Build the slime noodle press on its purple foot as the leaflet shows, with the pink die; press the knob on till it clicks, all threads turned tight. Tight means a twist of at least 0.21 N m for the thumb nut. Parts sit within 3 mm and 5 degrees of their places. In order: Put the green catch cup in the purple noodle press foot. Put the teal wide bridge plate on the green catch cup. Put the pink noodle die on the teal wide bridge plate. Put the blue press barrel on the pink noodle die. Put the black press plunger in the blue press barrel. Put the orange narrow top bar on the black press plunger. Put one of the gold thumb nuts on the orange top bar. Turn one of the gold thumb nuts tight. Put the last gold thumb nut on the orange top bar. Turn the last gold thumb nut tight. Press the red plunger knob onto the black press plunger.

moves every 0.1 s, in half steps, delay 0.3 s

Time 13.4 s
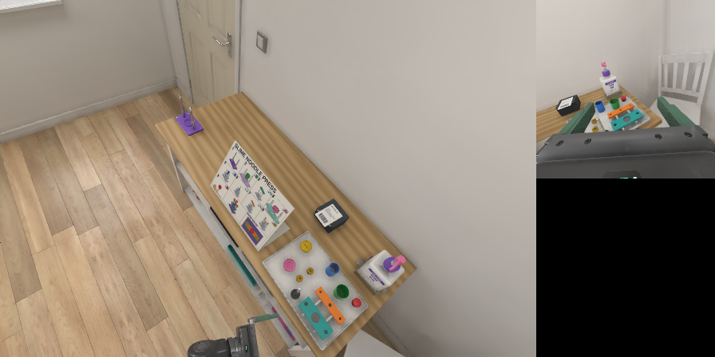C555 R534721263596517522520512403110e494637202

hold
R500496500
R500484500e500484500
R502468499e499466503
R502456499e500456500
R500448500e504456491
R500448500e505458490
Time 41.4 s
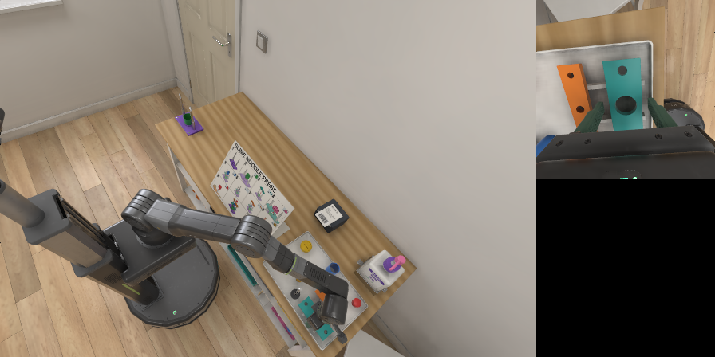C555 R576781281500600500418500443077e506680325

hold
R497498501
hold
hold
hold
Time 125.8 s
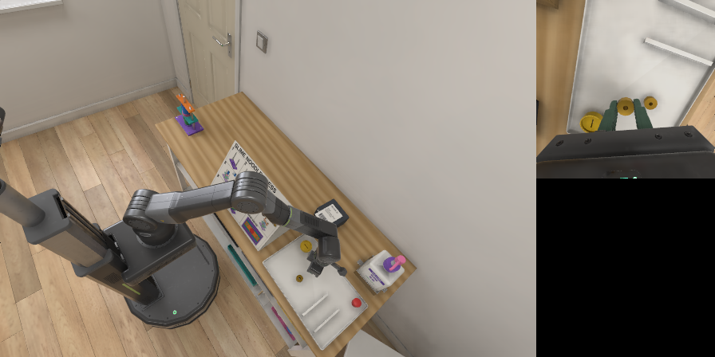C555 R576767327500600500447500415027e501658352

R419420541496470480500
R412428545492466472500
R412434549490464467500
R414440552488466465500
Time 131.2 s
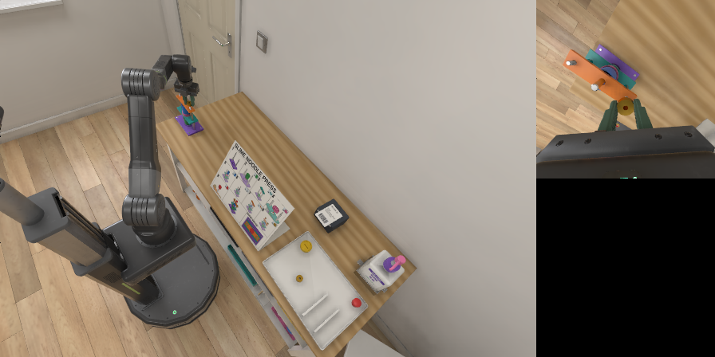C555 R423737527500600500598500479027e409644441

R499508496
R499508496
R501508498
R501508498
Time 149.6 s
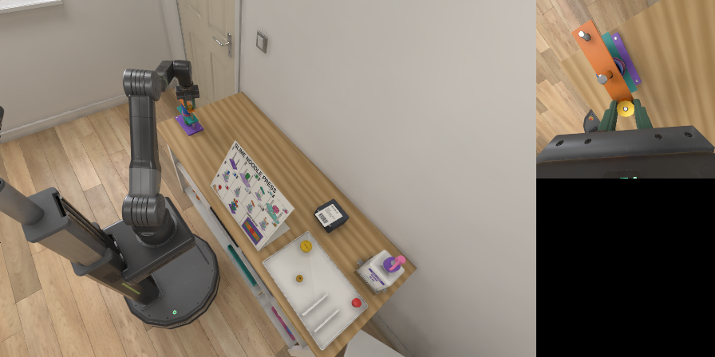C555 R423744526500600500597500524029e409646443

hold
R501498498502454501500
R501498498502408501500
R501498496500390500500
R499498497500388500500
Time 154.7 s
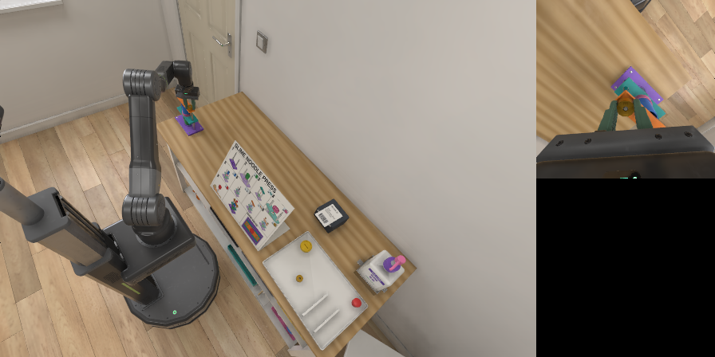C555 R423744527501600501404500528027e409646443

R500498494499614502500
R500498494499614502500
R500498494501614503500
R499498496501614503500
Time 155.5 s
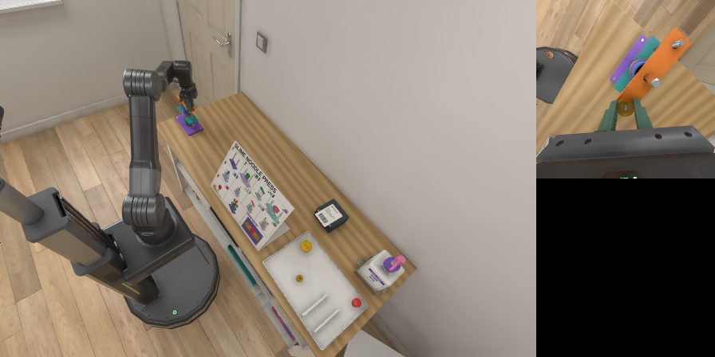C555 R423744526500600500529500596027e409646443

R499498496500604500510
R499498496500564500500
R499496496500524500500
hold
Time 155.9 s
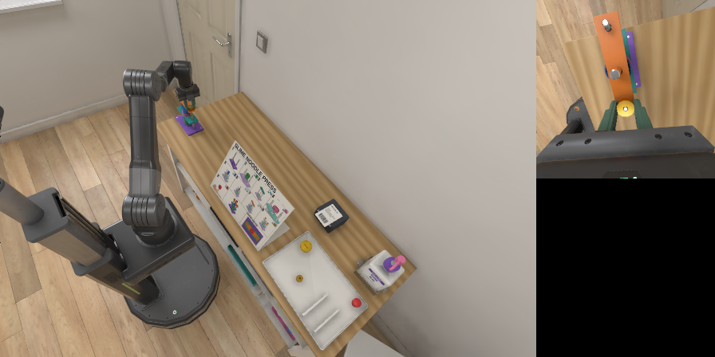C555 R423744526500600500594500533027e409646443

hold
hold
R500500500502452501500
R501498498502404501500
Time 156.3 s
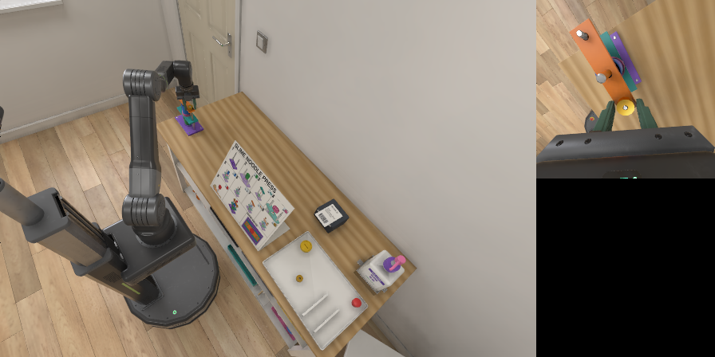C555 R423744526500600500597500523037e409646443

R499498497500388500500
R499498497500386500500
R499498497500386500500
R501498496500388500500
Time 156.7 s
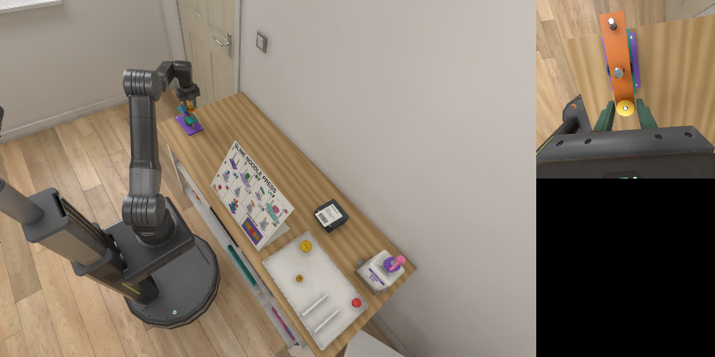C555 R423744526500600500577500564037e409646443

R501498498500388500500
R501498498500386500500
R499498497500386500500
R499498497502388501500
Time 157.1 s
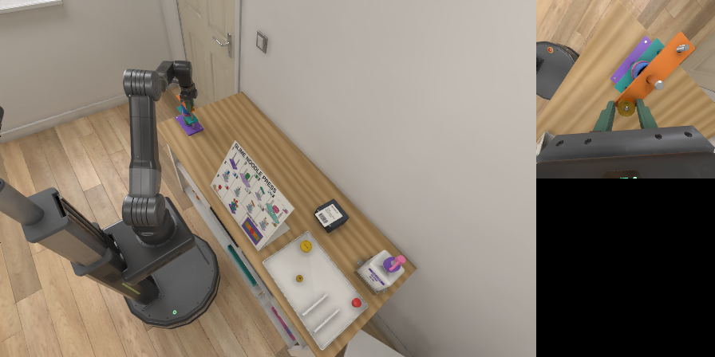C555 R423744526500600500492500600037e409646443

R499498497502388501500
R501496496501386498500
R501496496501386498500
R499498497500388500500
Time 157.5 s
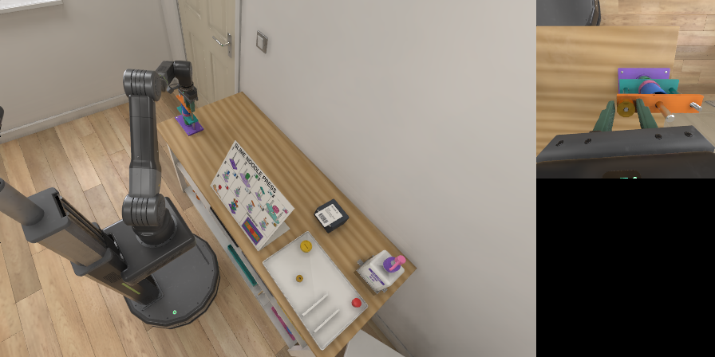C555 R423744526500600500426500567037e409646443

R499498497500388500500
R499498497500386500500
R499498497501386498500
R501498498501388498500
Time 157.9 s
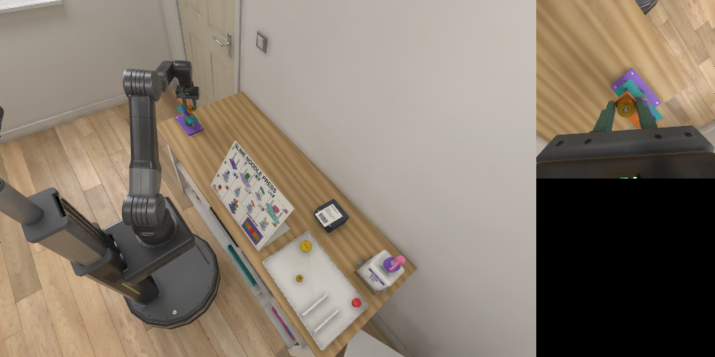C555 R423744526500600500401500488037e409646443

R501498498500388500500
R501498496500388500500
R499498497500386500500
R499498497500394500483
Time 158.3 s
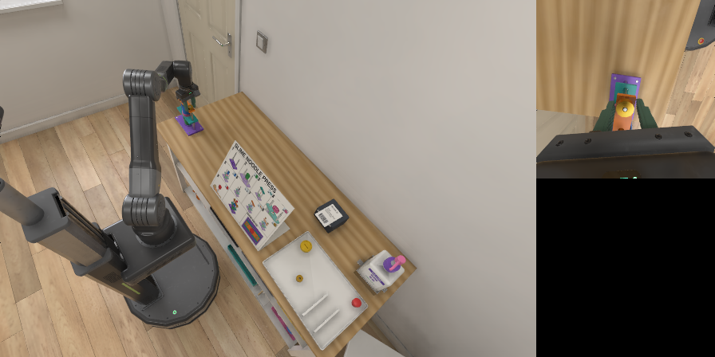C555 R423744526500600500453500412037e409646443

R499498497502434501500
hold
hold
R502498494498500499500
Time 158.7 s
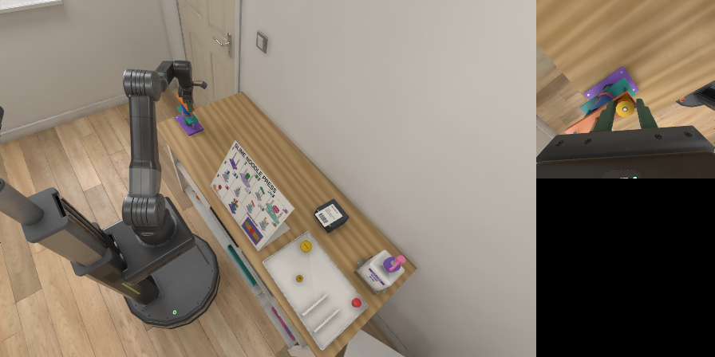C555 R423744526500600500520500402037e409646443

hold
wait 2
R501498496500550500500
R501498496500600500500
R501498496498618499500
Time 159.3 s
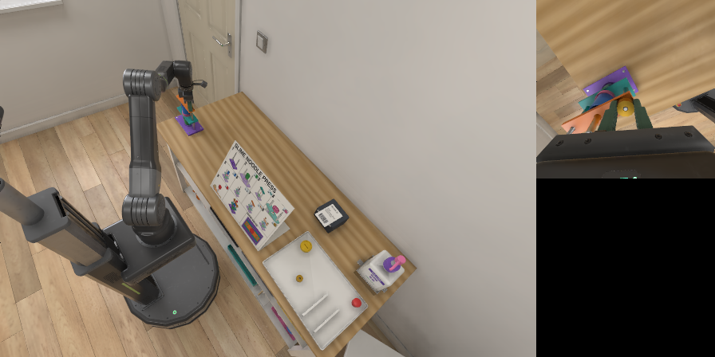C555 R423744526500600500524500403027e409646443

R499498496500620500500
R500498494499620502500
R502498494499620502500
R502498494499620502500
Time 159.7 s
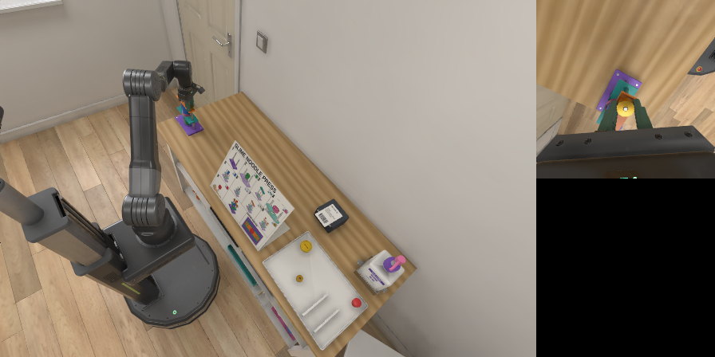C555 R423744527500600500446501416027e409646443

R500498494499620502500
R500498494499620502500
R500498494499618502500
R500498494499618502500
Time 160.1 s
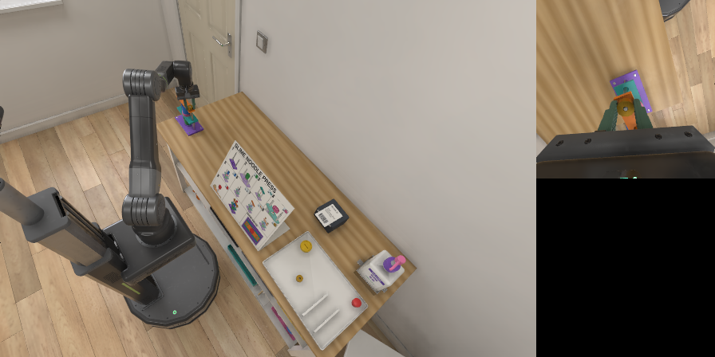C555 R423744527500600501402501478027e409646443

R500498494499616502500
R500498494499598502500
R500498494499578502500
R499498496499568502500
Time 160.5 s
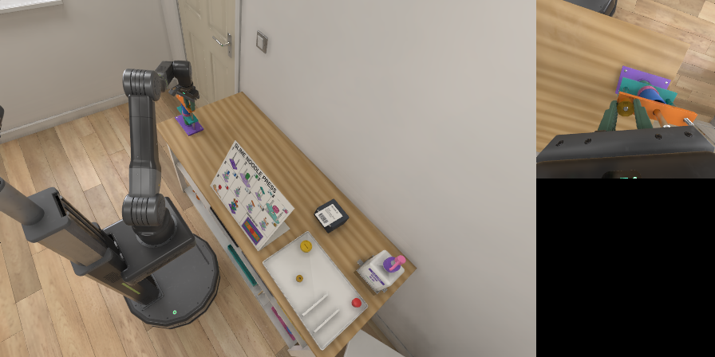C555 R423744527501600500422501562027e409646443

R499498496501566503500
R499498496501566503500
R499498496500568500500
R499498496500570500500
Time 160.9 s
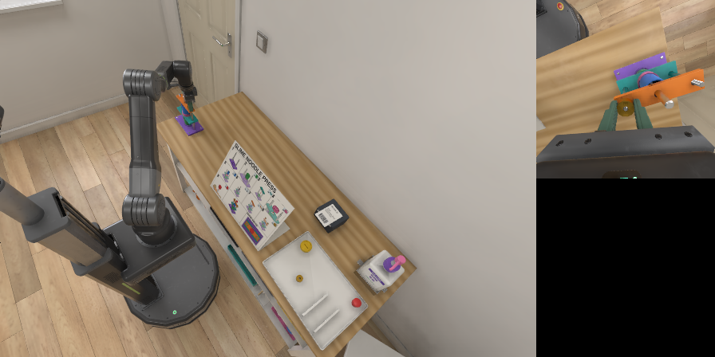C555 R423744526501600500468500595027e409646443

R501498496500566500500
R502498494500542500500
hold
hold
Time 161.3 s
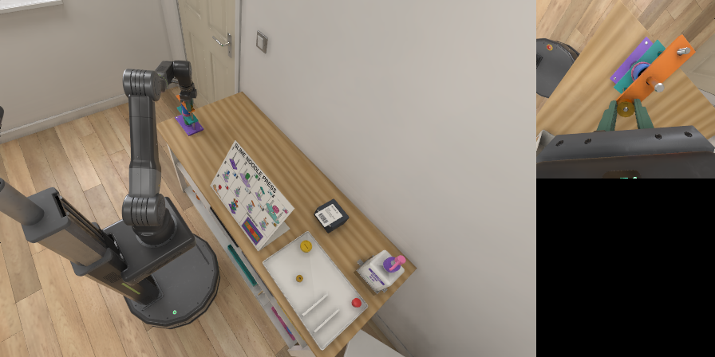C555 R423744526500600500521500598030e409646443

R499498496500518500500
R499498496500534500500
R499498496500540500500
R499498496499540502500
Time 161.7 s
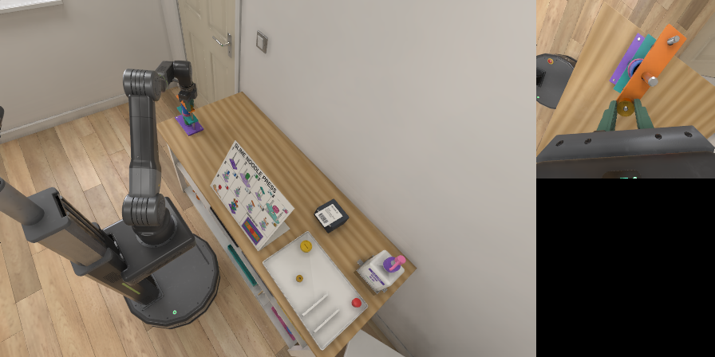C555 R423744526500600500528500596029e409646443

R499498496499538502500
R499498496500534500500
R499498496500522500500
hold
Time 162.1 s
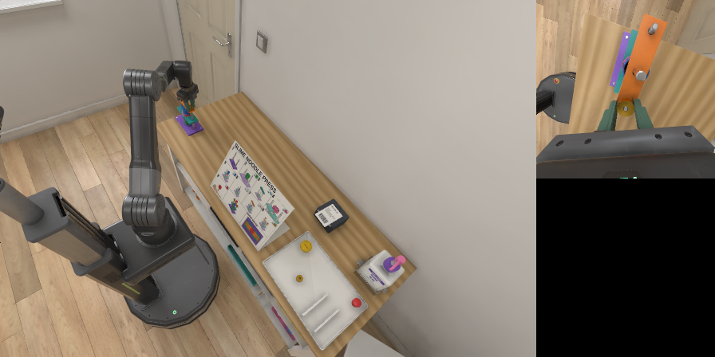C555 R423744526500600500554500584028e409646443

hold
R499498496500504500510
hold
hold
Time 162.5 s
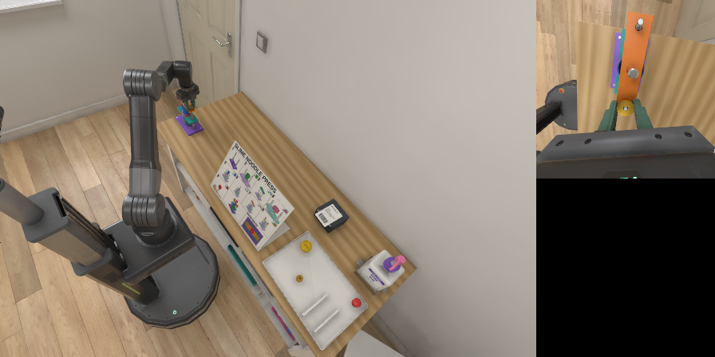C555 R423744526500600500564500577027e409646443

hold
hold
hold
R501478496500498500500
R504456489500496500500
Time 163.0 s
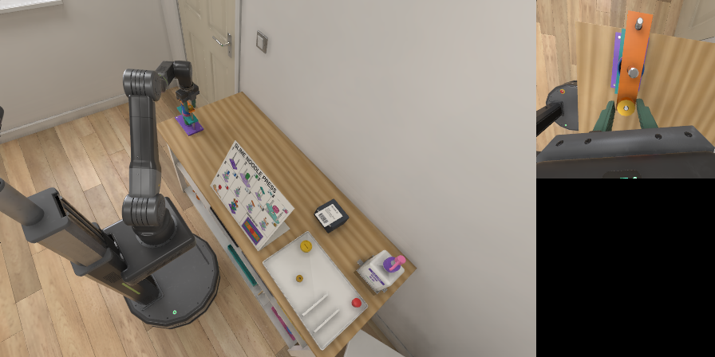C555 R423744526500600500565500576037e409646443

R519450460504488499500
R536458430509476499503
R547470408516468495500
R552484399524464491500
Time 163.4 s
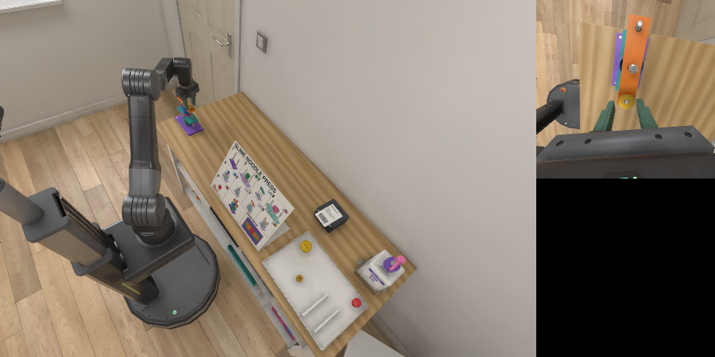C555 R425737523500600501561499579037e410641438

R552490399529464488500
R555490402530466485500
R554490404530466478500
R553490404529468476500
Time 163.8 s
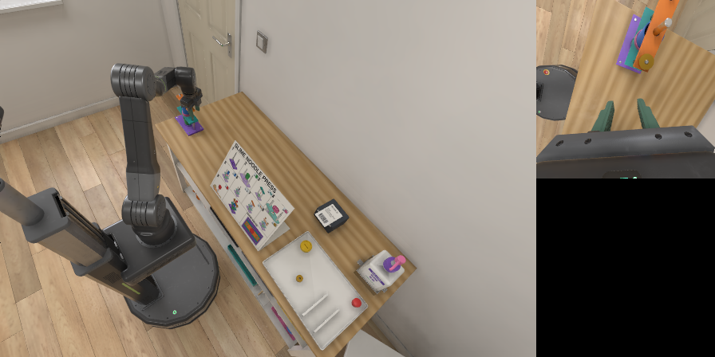C555 R436733502503598519539482590040e414624416

R554490400524468472500
R557490397519468468503
R558492393509470467500
R559492391499470466504
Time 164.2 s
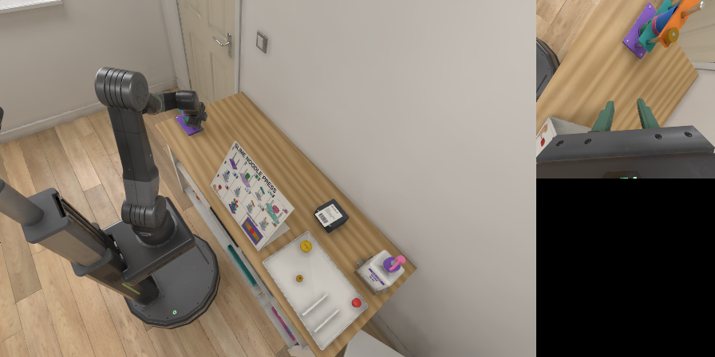C555 R447731481513590541510458590040e415614395

R559492391490472467500
R559494389485472470500
R560494387480472470500
R560492387476474471500
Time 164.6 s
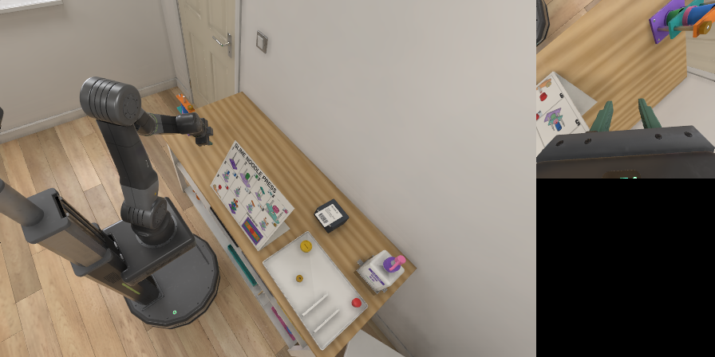C555 R460729457524585546478458588044e416611378

R560492387474474470503
R562494388473474472500
R564496386471474474500
R566498387467474472500
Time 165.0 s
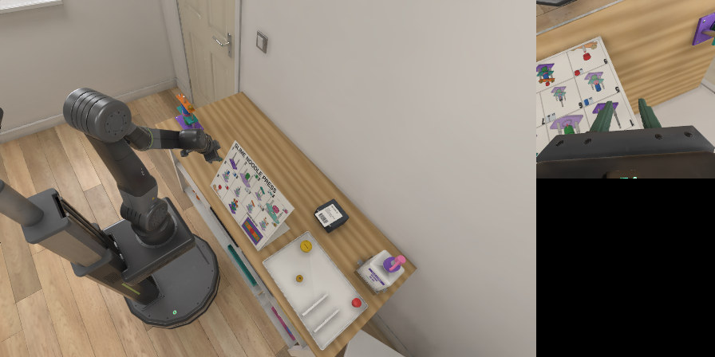C555 R471728436532586540455477586047e414609367

R568502390466474476500
R570506390463474477500
R571508391462474481503
R573512391460474487500
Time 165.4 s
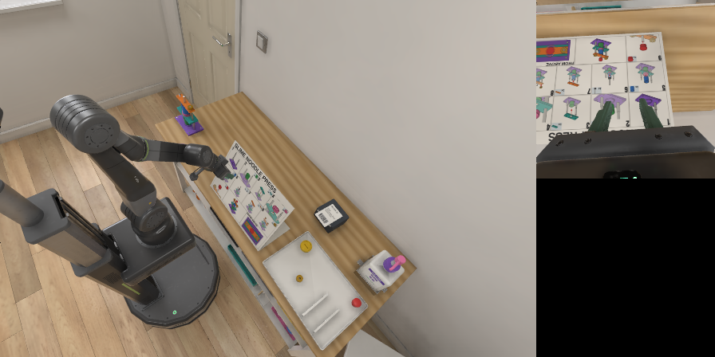C555 R484728411542586529435506576047e410609360

R575514392461474491500
R577518395461474496500
R578522397464472501500
R579526400465472503500
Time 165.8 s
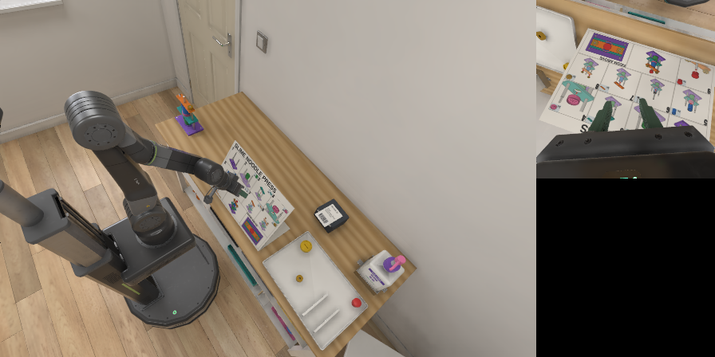C555 R498731388547587515423532555049e413609363

R580530402468472507500
R579534406472470510500
R580538410475470517500
R579542414478470522500
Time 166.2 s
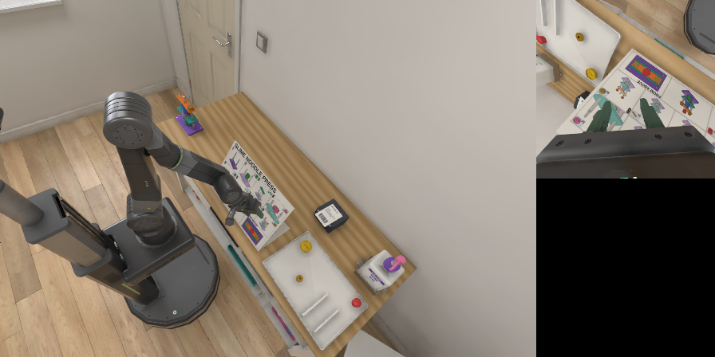C555 R515737366544590503413542527050e430611367

R577546418483468526500
R578550422488468530500
R579552427494468530500
R577554431497468528500
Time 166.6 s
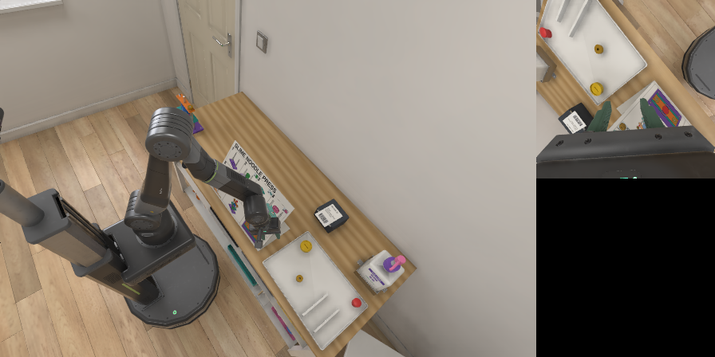C555 R531745347531595496405531498050e452617364

R577554432498466525500
R577556437499468521500
R571560445501472515500
R559562454501476509500
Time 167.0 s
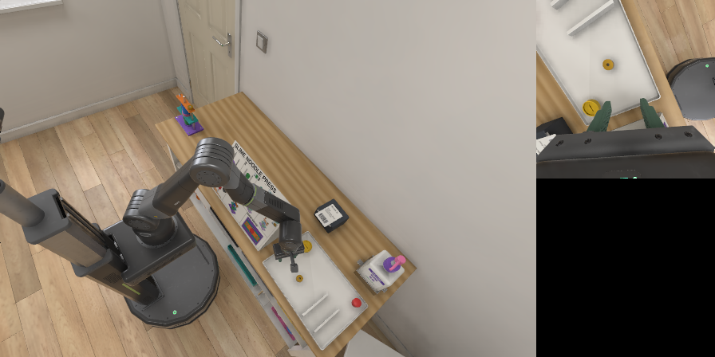C555 R551759329508600498405507470050e483637354

R535556471499484502500
R514546488
R503526499
R500508500501500498500
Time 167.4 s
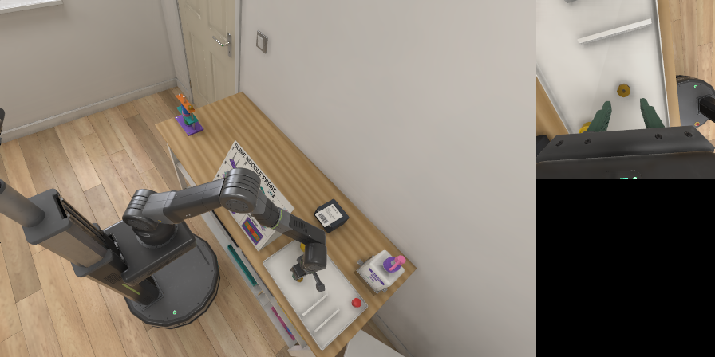C555 R564772319499600500411499453050e498654347

hold
hold
hold
hold
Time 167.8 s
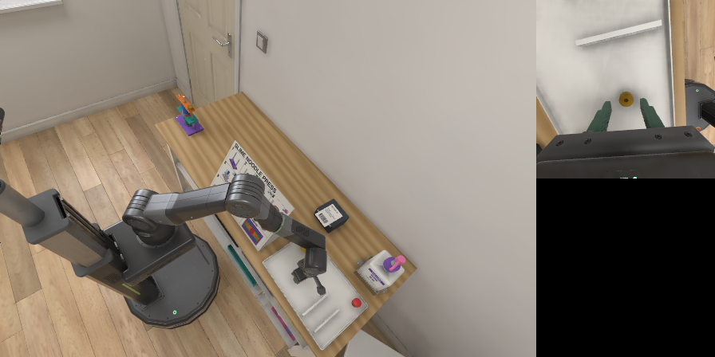C555 R564776318500600500412500453050e499657346

R497496503
R494496504
hold
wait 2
R498518499
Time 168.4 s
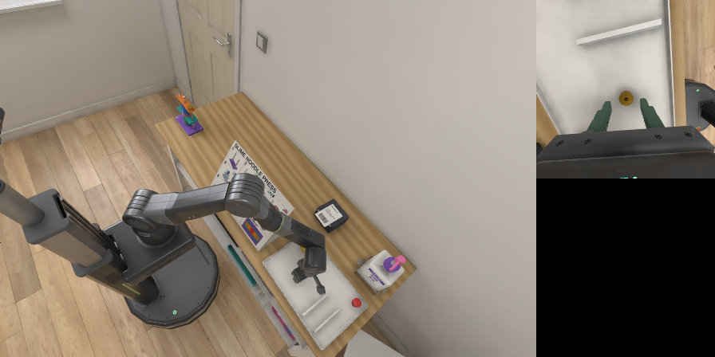C555 R564776319500600500412500453050e499656347

R496536499
R496538499
R498528499
R498516499
hold
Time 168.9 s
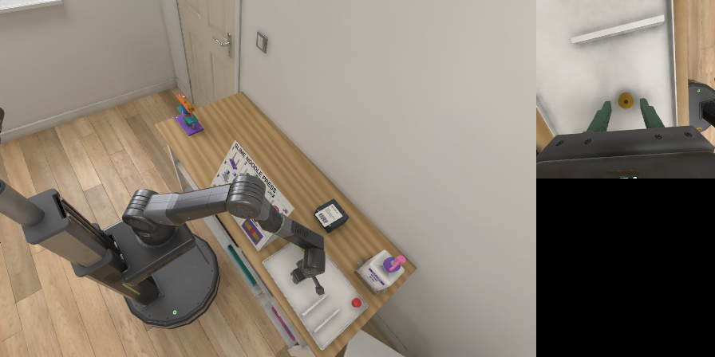C555 R564781319500600500412500453050e501660346

hold
R497498501500500500468
hold
hold
hold
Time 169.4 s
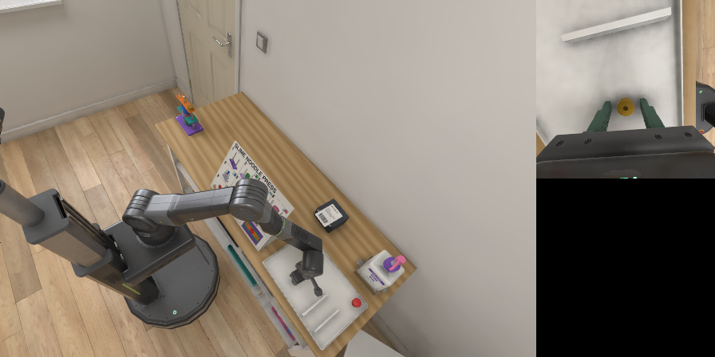C555 R564784319500600500412500453050e502661346

hold
hold
R498494499
R498476499
R497454501
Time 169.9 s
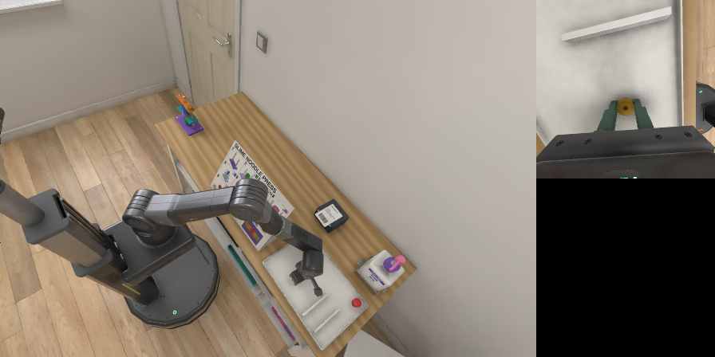C555 R564784319500600500412500453029e502661346

R497444501
R497450501
R498468499
hold
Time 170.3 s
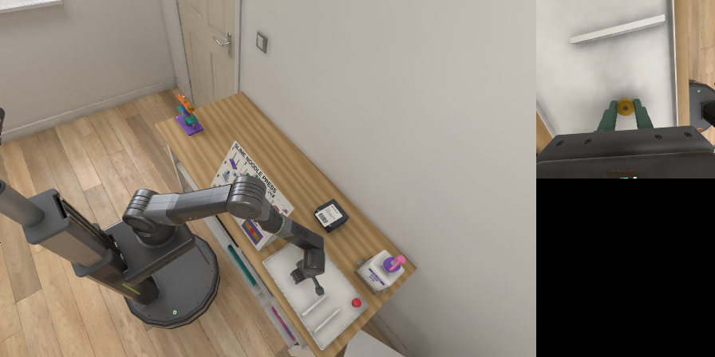C555 R564778319500600500412500453029e500658346

hold
hold
R477490507
R453482516500498500500
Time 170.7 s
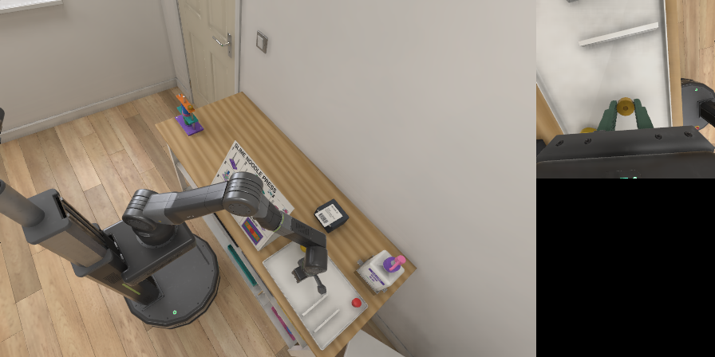C555 R564773319500600500412500453029e498655347

R430470528500494500500
R414464539500490500500
R404458551499484496500
R402456561497476491500
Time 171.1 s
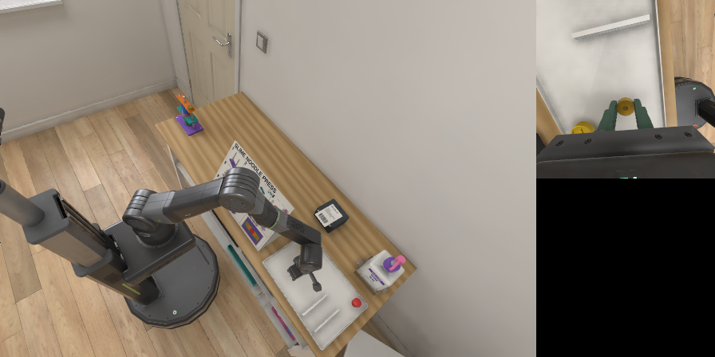C555 R557770321500600500412500452029e495651348

R406456570496470486500
R408456575495468482500
R412458576494468479500
R415458580493468477500
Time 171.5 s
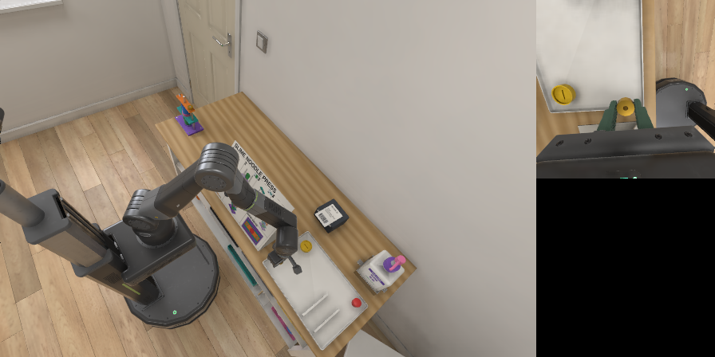C555 R535760335507600498422505437029e475630357

R416460584495466477500
R416462588497466478500
R418466591499466483500
R419468593499466489500
